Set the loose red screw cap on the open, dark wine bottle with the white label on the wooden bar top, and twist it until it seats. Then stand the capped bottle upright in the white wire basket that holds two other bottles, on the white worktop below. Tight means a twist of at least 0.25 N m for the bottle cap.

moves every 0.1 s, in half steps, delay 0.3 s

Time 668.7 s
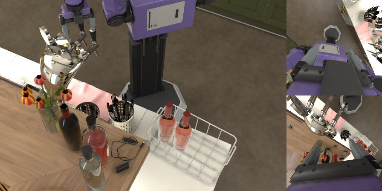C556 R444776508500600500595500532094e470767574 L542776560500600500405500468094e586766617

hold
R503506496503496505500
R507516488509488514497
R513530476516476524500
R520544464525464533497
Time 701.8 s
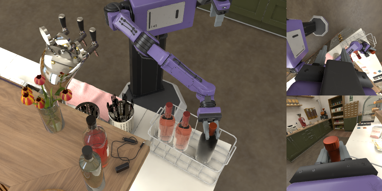C556 R578856434506512401400500494032e509822535 L581790539500600500522500402048e617778602

hold
hold
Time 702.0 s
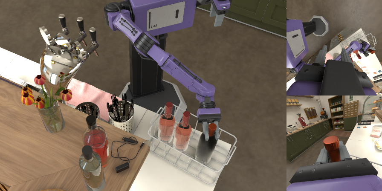C556 R578857434506512401400500494032e510823535 L581790539500600500522500402048e617778602

R499504503502500499530
hold
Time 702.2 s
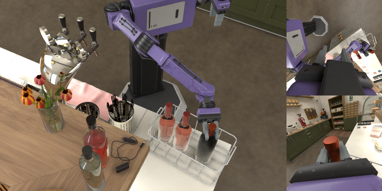C556 R578857435506512401400500494032e510823535 L581790540500600500522500402048e617778602

hold
hold
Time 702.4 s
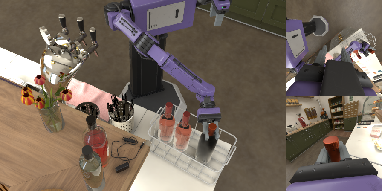C556 R578857435506512401400500494032e510823535 L581790540500600500522500402048e617778602

R499490503
R499468507
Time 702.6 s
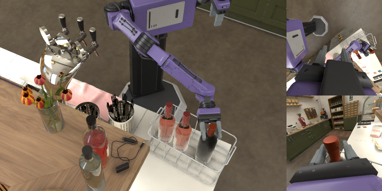C556 R578857435506512401400500494062e510823535 L581790540500600500522500402048e617778602

R498436514
R498406523
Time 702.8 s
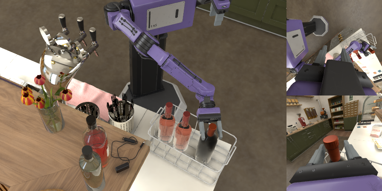C556 R578857435506512401400500494062e509823535 L581790540500600500522500402048e617778602

R498386528
R499378529e482420522
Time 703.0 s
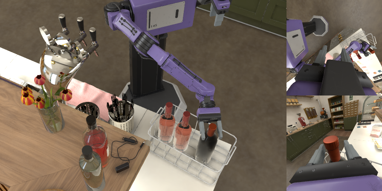C556 R578855435506512401400500494062e508820535 L581790540500600500522500402048e617778602

R499388525
R500408522
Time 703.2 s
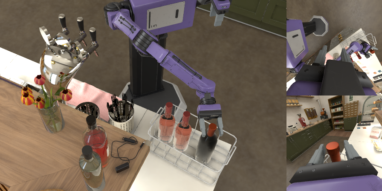C556 R578848437506512401400500494062e507814536 L581790540500600500522500402048e617778602

R501436515
R500464509
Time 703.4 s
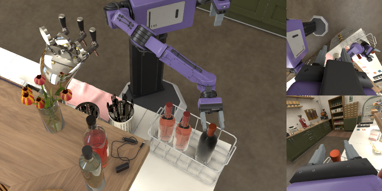C556 R577838439506512401400501494062e505808537 L581790540500600500522500402048e617778602

hold
hold
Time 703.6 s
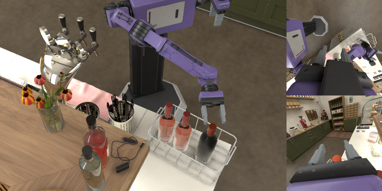C556 R578831441506512401400500494062e504804539 L581790540500600500522500402048e617778602

hold
hold
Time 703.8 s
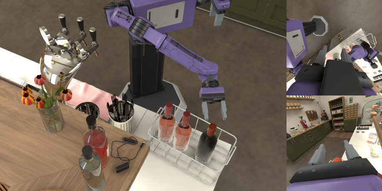C556 R578828442506512401400500494062e504804539 L581790540500600500522500402048e617778602

hold
hold
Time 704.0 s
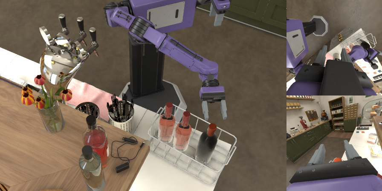C556 R578828442506512401400500494062e504803539 L581790540500600500522500402048e617778602

R499500498
R501500497
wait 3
